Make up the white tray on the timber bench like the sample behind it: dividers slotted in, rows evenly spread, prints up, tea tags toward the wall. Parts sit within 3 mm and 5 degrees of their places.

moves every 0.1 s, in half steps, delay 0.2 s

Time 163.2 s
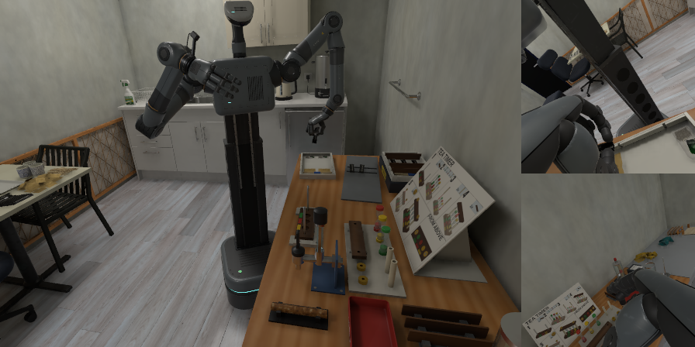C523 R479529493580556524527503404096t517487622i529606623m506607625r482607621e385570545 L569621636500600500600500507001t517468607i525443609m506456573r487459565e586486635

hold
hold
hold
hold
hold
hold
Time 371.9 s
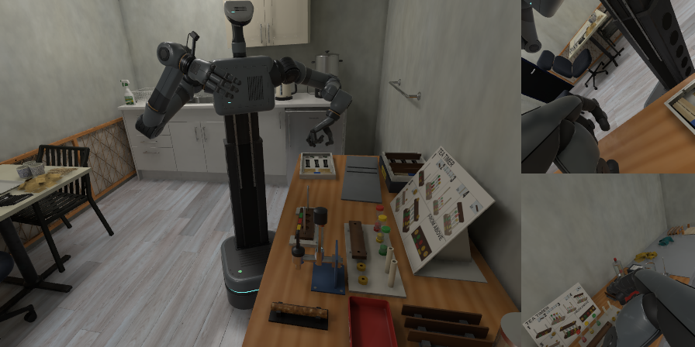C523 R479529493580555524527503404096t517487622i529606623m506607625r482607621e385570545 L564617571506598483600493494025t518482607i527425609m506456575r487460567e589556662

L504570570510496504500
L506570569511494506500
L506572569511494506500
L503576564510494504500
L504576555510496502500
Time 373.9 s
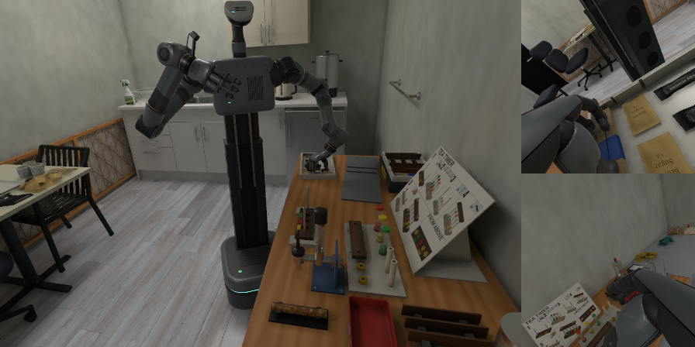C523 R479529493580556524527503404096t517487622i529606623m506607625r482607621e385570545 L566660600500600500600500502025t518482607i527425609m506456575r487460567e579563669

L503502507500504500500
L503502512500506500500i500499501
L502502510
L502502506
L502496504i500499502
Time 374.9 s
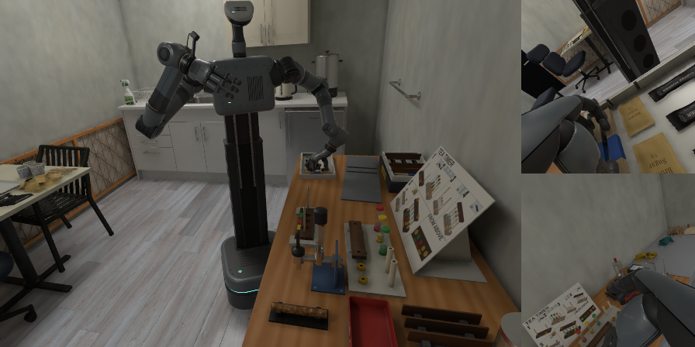C523 R479529493580556524527503404096t517487622i529606623m506607625r482607621e385570545 L566657602500600500600500499025t518482607i527425610m506456575r487460567e580560670

L498482501
L500494500
hold
hold
L500512500502498499500
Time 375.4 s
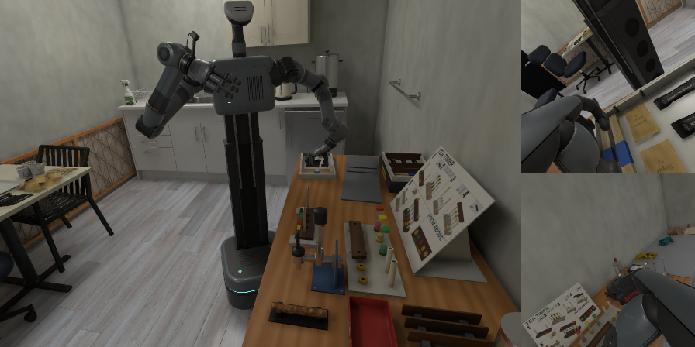C523 R479529493580555524527503404096t517487622i529606623m506607625r482607621e385570545 L566653602500600500600500499025t518482607i527425609m506456575r487460567e580558671

L498524501
L498530501500498500500
L500530500
L500524500
L499516498
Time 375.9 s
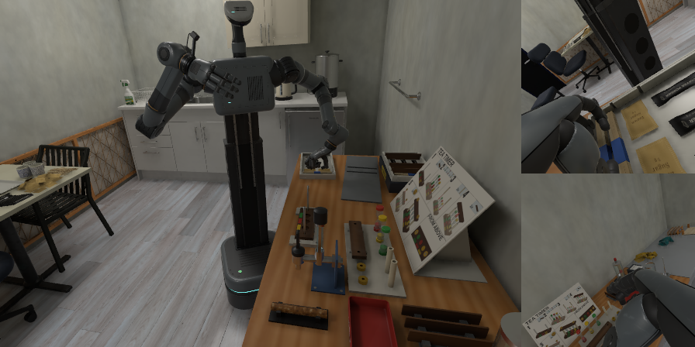C523 R479529493580556524527503404096t517487622i529606623m506607625r482607621e385570545 L566658602500600500600500501025t518482607i527425609m506456575r487460567e580561670

hold
Li500500501
L501502497500502500500
L501502493500504500500
hold
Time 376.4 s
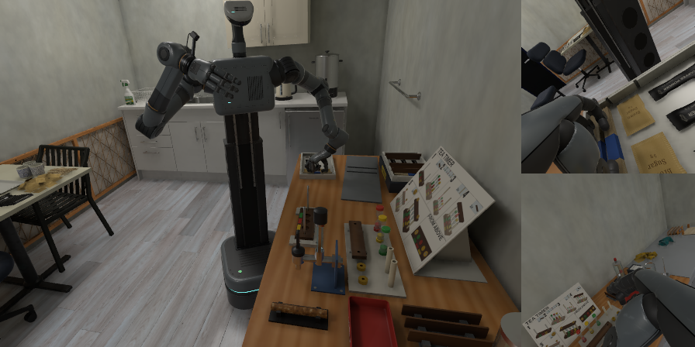C523 R478529493580556524527503404096t517487622i529606623m506607625r482607621e385570545 L566660602500600500600500500025t518482607i527425608m506456575r487460567e580562669

hold
L500498500
L500490500i500499502
L500482500i500499501
L500474500
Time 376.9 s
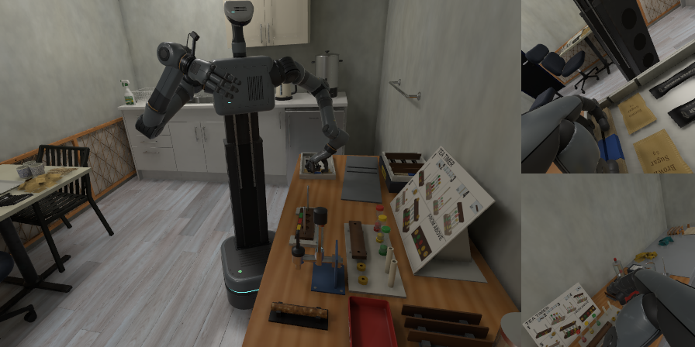C523 R479529493580556524527503404096t517487622i529606623m506607625r482607621e385570545 L566660601500600500600500499025t518482607i527425609m506456575r487460567e580562668

L500470500i500500499
L498470501
L500480500
hold
hold
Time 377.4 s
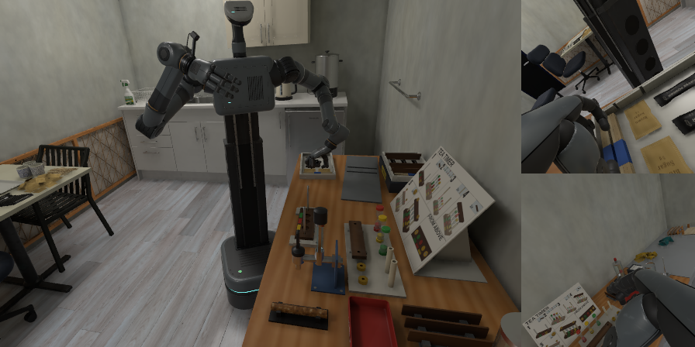C523 R479529493580555524527503404096t517487622i529606623m506607625r482607621e385570545 L566653601500600500600500499025t518482607i527425609m506456575r487460567e581558670

hold
L500522500500498500500
L502542499
L502540499500498500500
L502526499
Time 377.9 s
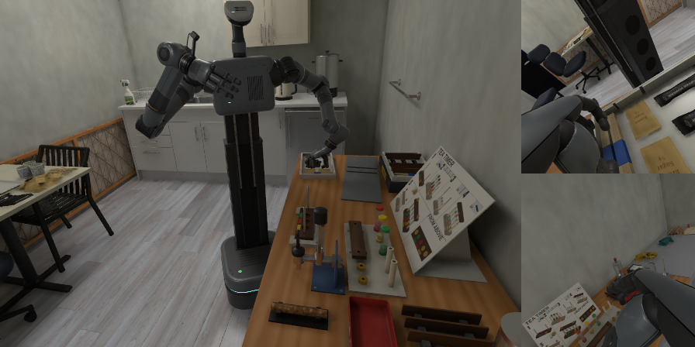C523 R479529493580556524527503404096t517487622i529606623m506607625r482607621e385570545 L566657601500600500600500500025t518482607i527425609m506456575r487460567e581561669

L500512500
hold
hold
L499502503
L500502504i500499501
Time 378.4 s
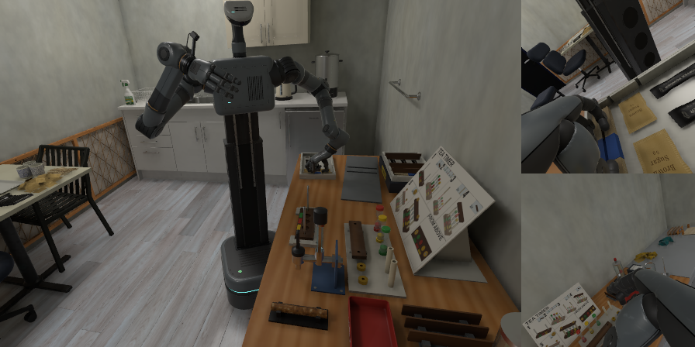C523 R478529493580555524527503404096t517487622i529606623m506607625r482607621e385570545 L566661601500600500600500500025t518482607i527425608m506456575r487460567e580563668

L500502504500502500500
Li500499502
hold
L501494502
L501486502i500498502
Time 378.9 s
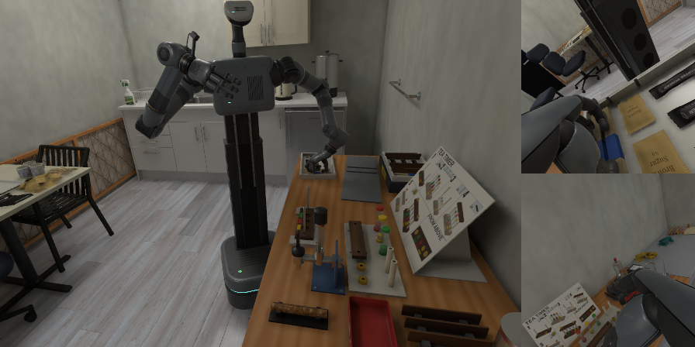C523 R478529493580555524527503404096t517487622i529606623m506607625r482607621e385570545 L566660601500600500600500499024t518482607i526426609m506456575r487460567e580563668

L500476500i500499500
L498468501i500500499
L499478503
L500492500
hold
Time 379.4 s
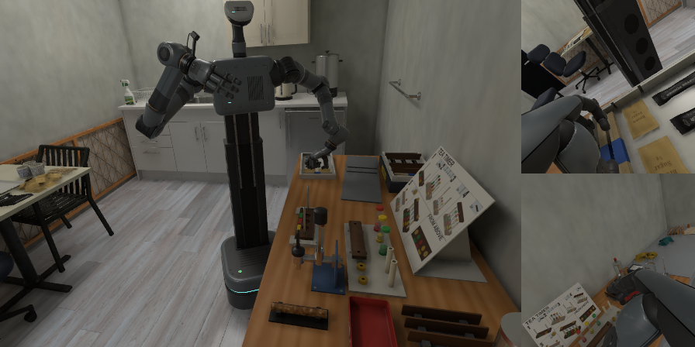C523 R479529493580555524527503404096t517487622i529606623m506607625r482607621e385570545 L566655601500600500600500499025t518482607i527425609m506456575r487460567e581559670

hold
L502472490
L506442478497500499500
L506422463
L501416452495502498500
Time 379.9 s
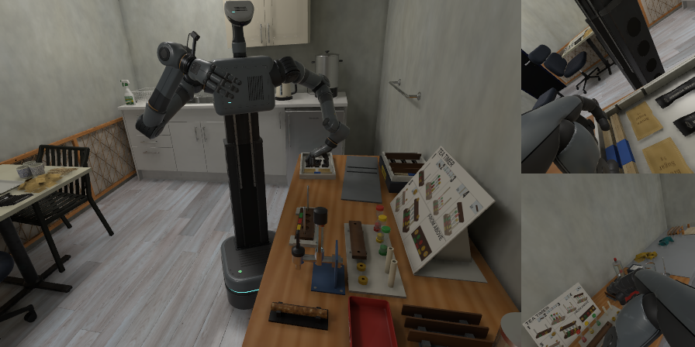C523 R479529493580556524527503404096t517487622i529606623m506607625r482607621e385570545 L567647598500600499600500499025t518482607i527425609m506456575r487460567e581557670

L496420439492504497500
L491426432490506496500
L489426429488506497500
L488426427488506497500
L486428428487506495500
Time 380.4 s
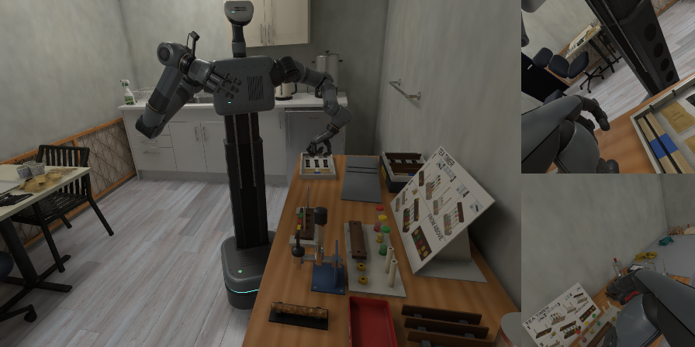C523 R479529493580556524527503404096t517487622i529606623m506607625r482607621e385570545 L565626580504599491600496495025t518482607i527425609m506456575r487460567e586555666

L487428429487506495500
L487428429488506497500
L488428427488506497500
L488428427487504495500e536488437
L487428429487504495500
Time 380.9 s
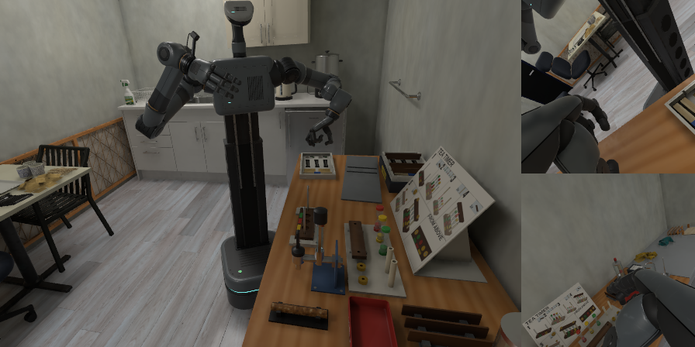C523 R479529493580556524527503404096t517487622i529606623m506607625r482607621e385570545 L562606561507598479599490490025t518482607i527425609m506456575r487460567e594556653

L488430431488506497500
L489432433488506497500
L491444443490504498500
L492460460493504499500
L496478480
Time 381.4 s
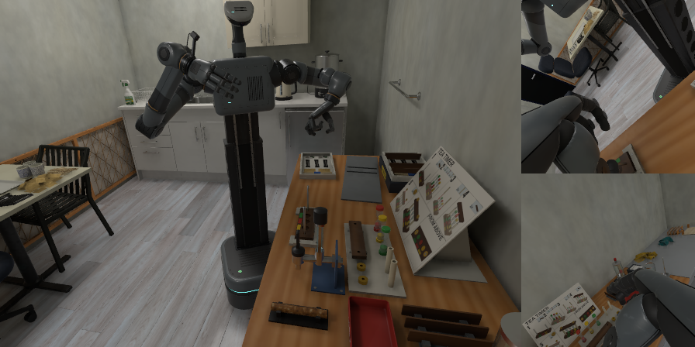C523 R479529493580556524527503404096t517487622i529606623m506607625r482607621e385570545 L559589543510595469598485487025t518482607i527425609m506456575r487460567e602551636

L499492494497500499500
hold
hold
hold
hold
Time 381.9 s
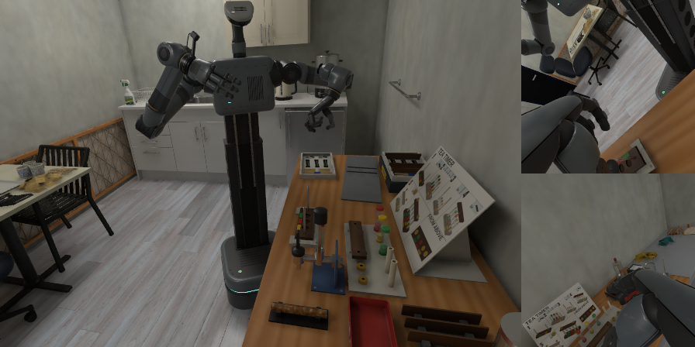C523 R479529493580556524527503404096t517487622i529606623m506607625r482607621e385570545 L559587542510594468598485487025t518482607i527425609m506456575r487460567e603550633

hold
L498502501
hold
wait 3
B500500504
B500500508
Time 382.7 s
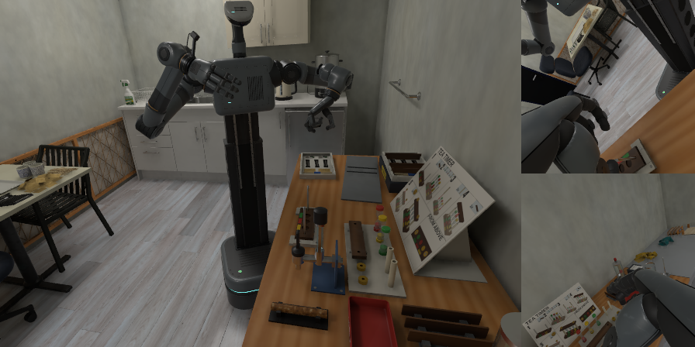C523 R479529493580556524527503404096t517487622i529606623m506607625r482607621e385570545 L559588542510594468598485487025t518482607i527425609m506456575r487460567e603550633

B500500514
B500500519
B500500524
R503500501 B500500528
B500500531
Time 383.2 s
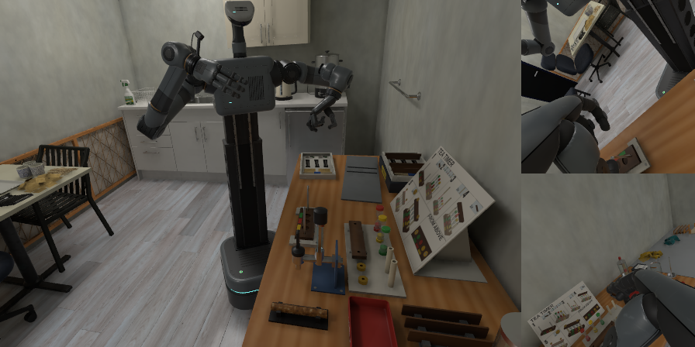C523 R486529493578555528532503405096t517487622i529606623m506607625r482607621e390570540 L563587546512594469598485492025t518482607i527425609m506456575r487460567e603550640

L501500502 B500500535
B501500539
B501500543
B500500547
B500500551
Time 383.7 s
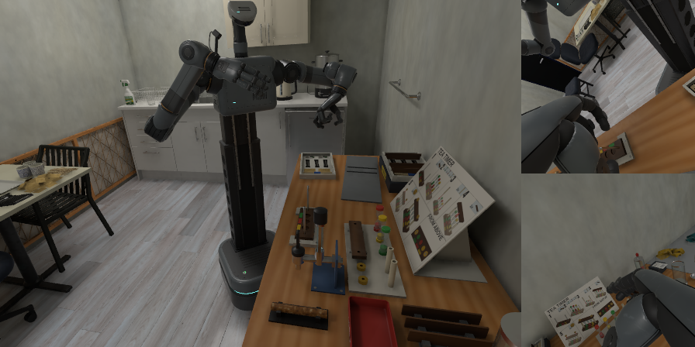C523 R506529496573555540546503411096t517487622i529606623m506607625r482607621e402570529 L574588560517594471599485507025t518482607i527425609m506456575r487460567e599550657

R501498502 L501498502 B500500555
B500500558
B500500562
B500500565
B500500568
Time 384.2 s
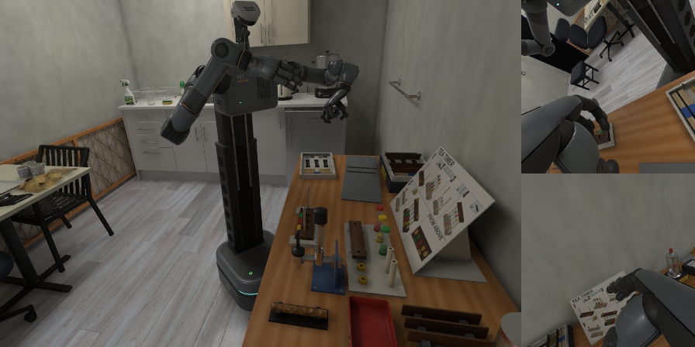C523 R532529506563555554564503423096t517487622i529606623m506607625r482607621e424570516 L586587583523594475595485528025t518482607i527425609m506456575r487460567e590550682

R501500502 B500500570
L499500503 B500500573
B500500576
B500500579
B500500581
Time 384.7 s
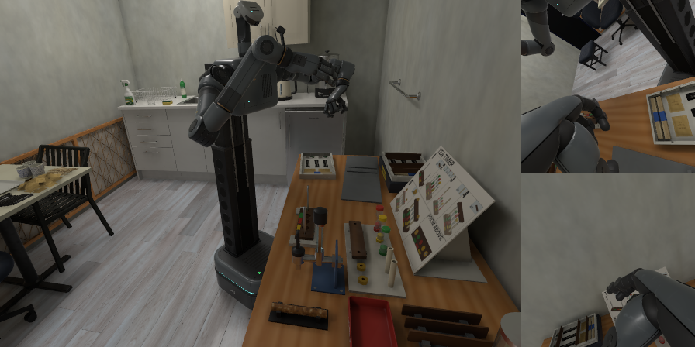C523 R562529526546556569582503443096t517487622i529606623m506607625r482607621e454570506 L592587614529594482584485552025t518482607i527425609m506456575r487460567e570550710

B500500583
B501500584
B501500586
B500500587
B500500588
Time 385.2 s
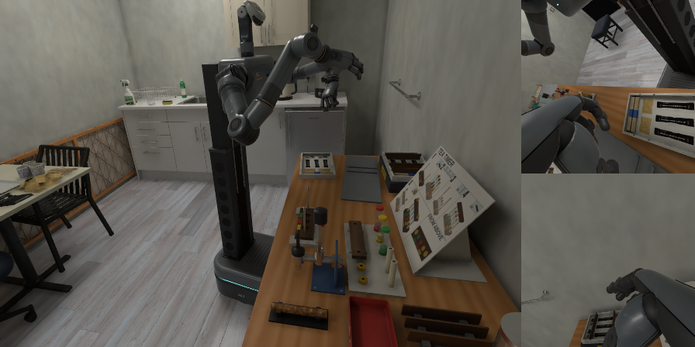C523 R586529553525556579595503468096t517487622i529606623m506607625r482607621e491570505 L591587647532594491566485574025t518482607i527425609m506456575r487460567e540550735

B500500589
B500500589
B500500590
B500500589
R500500500 B500500590
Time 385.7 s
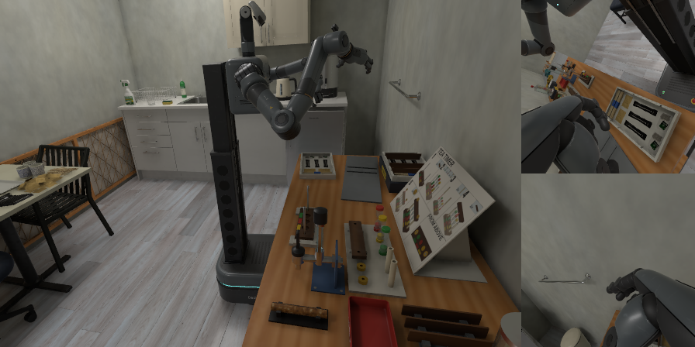C523 R604529597495556583600503504096t517487622i529606623m506607625r482607621e529570516 L575587686534594503536485592025t518482607i527425609m506456575r487460567e500550750

B500500589
B500500588
B500500587
B500500586
B500500584
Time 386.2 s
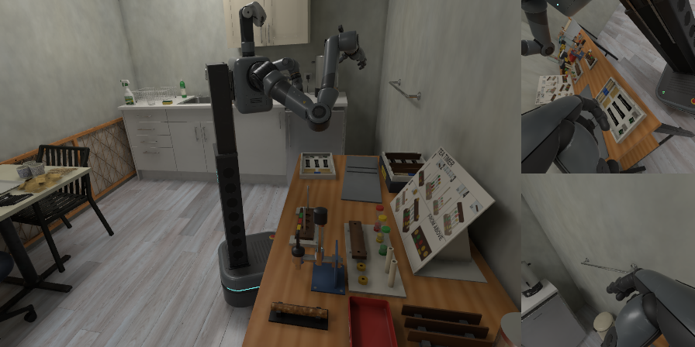C523 R606529636471556578594503533096t517487622i529606623m506607625r482607621e561570539 L553587713531594512507485599025t518482607i527425609m506456575r487460567e458550751

B500500583
B500500581
B500500579
B501500576
B501500574
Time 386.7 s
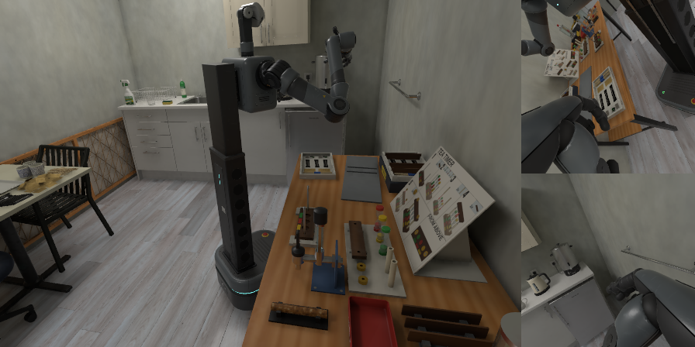C523 R597529675449556566580503560096t517487622i529606623m506607625r482607621e582570569 L522587732526594521477485596025t518482607i527425609m506456575r487460567e421550740

B500500571
B499500569
B500500565
R498498496 B500500562
B500500558
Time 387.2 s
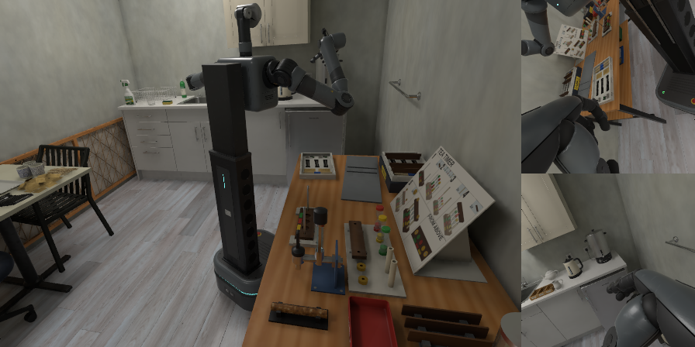C523 R579529705434556550562503579096t517487622i529606623m506607625r482607621e593570599 L493587740520594527453485587025t518482607i527425609m506456575r487460567e393550721

B500500555
L502500499 B500500551
B500500548
B500500544
B500500540
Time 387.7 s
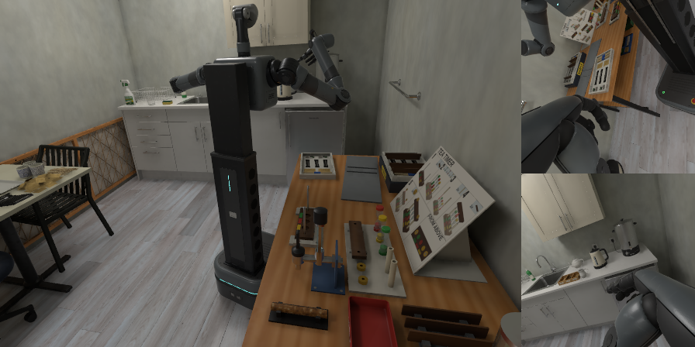C523 R561529724425556536545503589096t517487622i529606623m506607625r482607621e596570623 L469588741514594531436485576025t518482607i527425609m506456575r487460567e375550703

R502500499 B500500535
B500500531
B500500526
B500500522
L502500499 B500500518
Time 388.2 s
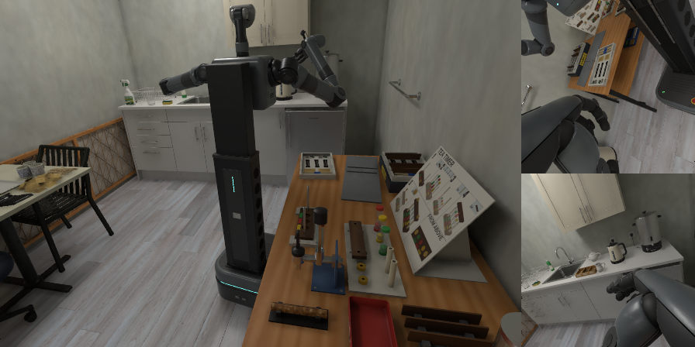C523 R548529734421556526533503594096t517487622i529606623m506607625r482607621e595570638 L454588739510594532427485567025t518482607i527425609m506456575r487460567e366550689

R501500497 L503500501 B500500514
B500500509
R502500499 B500500504
B499500501
B494500500
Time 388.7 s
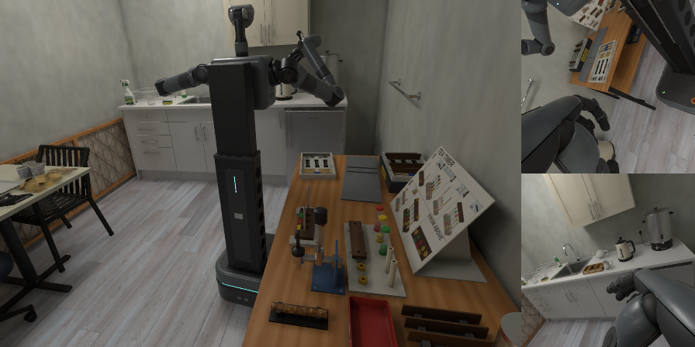C523 R543529737420556522529503596096t517487622i529606623m506607625r482607621e594570643 L449588739508594533424485563025t518482607i527425609m506456575r487460567e363550685

B488500500
B482500500
L497496493 B476500499
B469500499
B464500499
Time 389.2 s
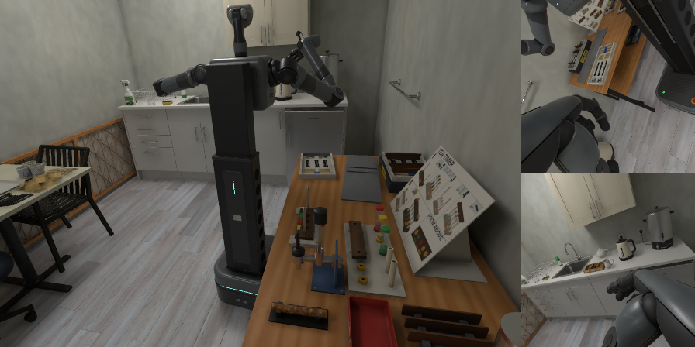C523 R540529730420556522528503596096t517487622i529606623m506607625r482607621e592570637 L447588732508594533424485563025t518482607i527425609m506456575r487460567e360550678

B459500500
B454500500
B449500500
B445500500
B441500500
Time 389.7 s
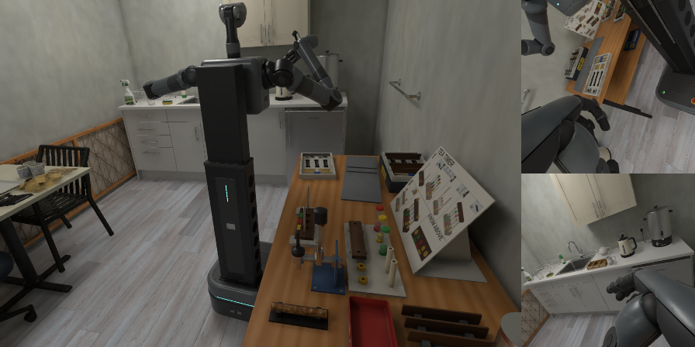C523 R532529709420555522528503596096t517487622i529606623m506607625r482607621e584570615 L439588710508594532424485563025t518482607i527425609m506456575r487460567e352550656

B437500500
B434500500
B431500500
B429500500
B428500500
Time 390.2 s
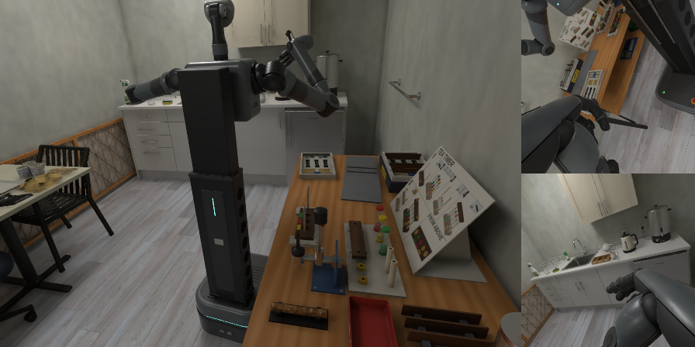C523 R521529676420555522528503596096t517487622i529606623m506607625r482607621e572570583 L427587678508594533424485563025t518482607i527425609m506456575r487460567e341550624

B427500501
B426499501
B425499500
B426500499
B427500498
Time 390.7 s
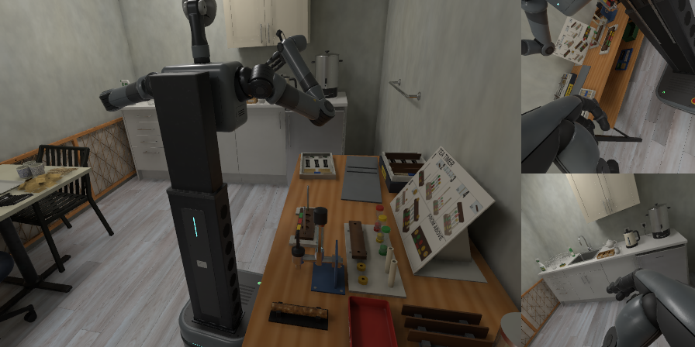C523 R505529635420556522528503596096t517487622i529606623m506607625r482607621e558570546 L411587637508594533424485563025t518482607i527425609m506456575r487460567e327550586

B428500499
B430500500
B433500500
B436500500
B439500500
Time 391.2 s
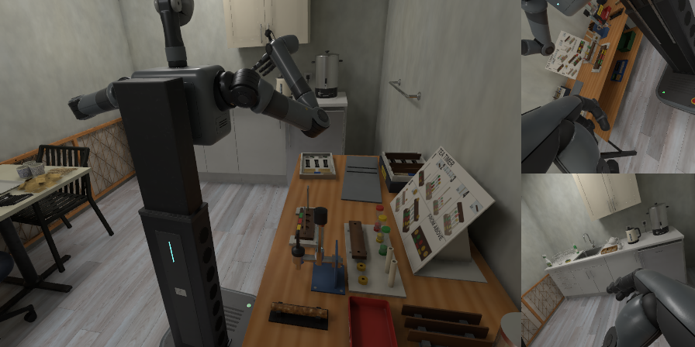C523 R493529599420556522528503596096t517487622i529606623m506607625r482607621e546570510 L399587601508594533424485563025t518482607i527425609m506456575r487460567e314550550

B443500500
B447500500
B451500500
B456500500
B462500501
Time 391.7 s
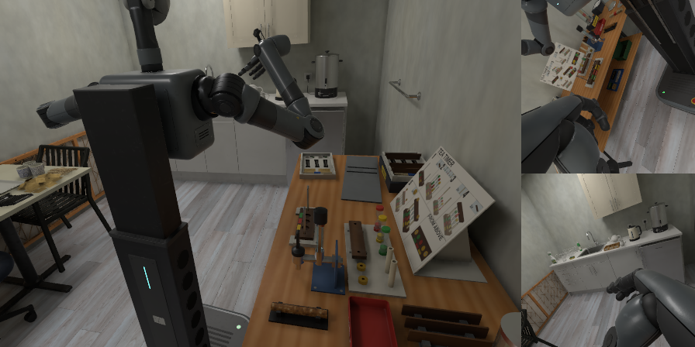C523 R483529574420556522528503596096t517487622i529606623m506607625r482607621e535570481 L390587576508594533424485563025t518482607i527425609m506456575r487460567e304550522

B467500501
B472500500
B478500500
B485500500
B491500500
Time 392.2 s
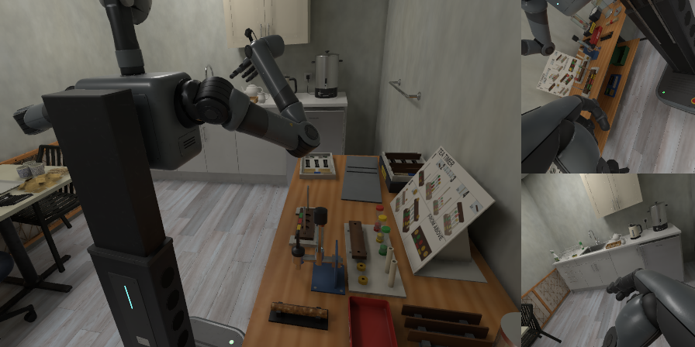C523 R477529557420556522528503596096t517487622i529606623m506607625r482607621e529570465 L384587559508594533424485563025t518482607i527425609m506456575r487460567e298550506

B497500499
B500500489
B500500471
R504500500 L504500500 B500500452
B500500441
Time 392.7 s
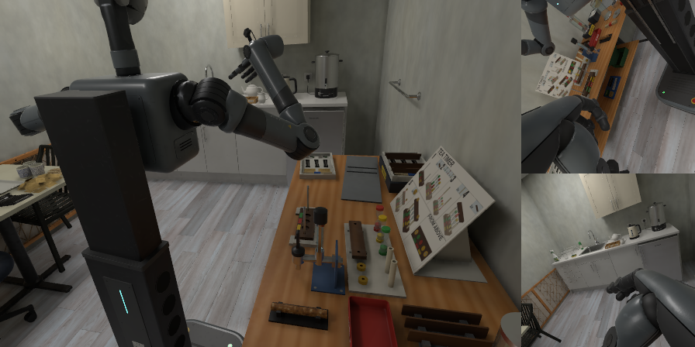C523 R480529555421556525531503595096t517487622i529606623m506607625r482607621e529570459 L387588559509594532426485566025t518482607i527425609m506456575r487460567e299550507

R506500493 B500500439
R503500497 B500500446
B500500460
B500500479
R493500503
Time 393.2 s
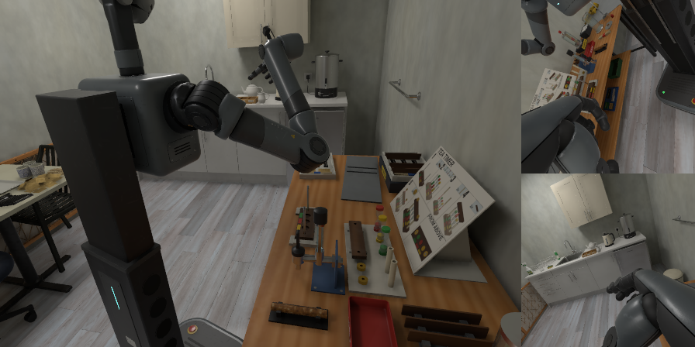C523 R502529537427555540550503587096t517487622i529606623m506607625r482607621e530570435 L412587561515594530441484579025t518482607i527425609m506456575r487460567e314550529

L494500501
L496500502
hold
R503500501
hold
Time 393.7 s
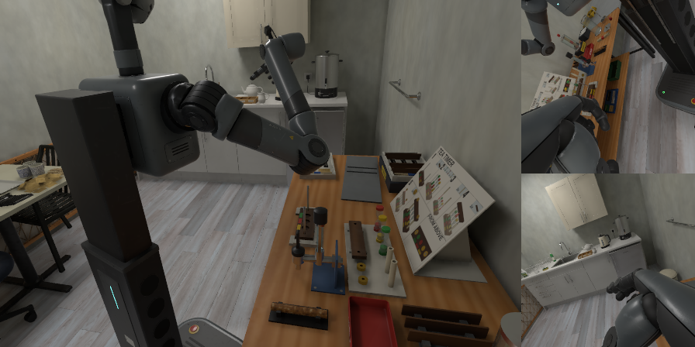C523 R502529537428556541551503586096t517487622i529606623m506607625r482607621e530570434 L412587561516594530441485580025t518482607i527425609m506456575r487460567e315550529

hold
hold
hold
Rr500498500
Rr502475501
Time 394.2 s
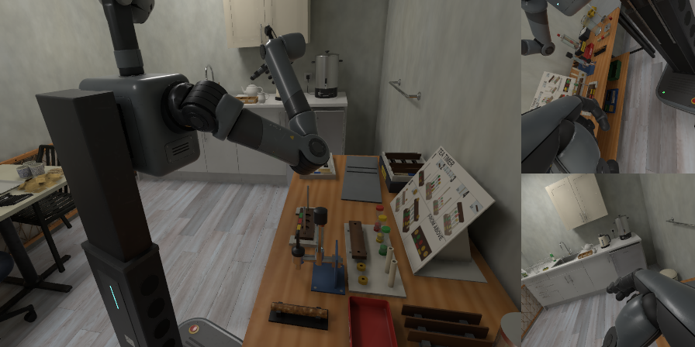C523 R502529537428556541551503586096t517487622i529606623m506607625r482607621e530570434 L412587561516594530441485580025t518482607i527425609m506456575r487460567e315550529

Rr505446485
Rr504442459
Rr502462447
Rr500487466
hold
